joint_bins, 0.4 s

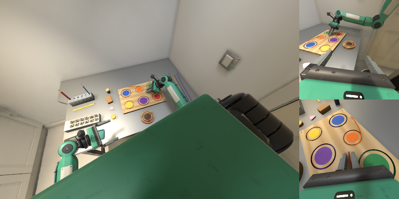R joints 8 19 6 88 57 -74 118, 598 -314 836, 43 56 -71, 80 -60 0, 15. L joints -10 18 -11 118 82 -75 102, 380 63 943, 5 -95 -32, -99 -1 -12, 110. Torso joints 766. Base. Camera 113 -37 1544, 47 -29 -84, -52 -85 0

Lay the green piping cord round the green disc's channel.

129 131 130 134 129 122 133 40 128 128 128 128 128 128 128 255 128 128 128 128
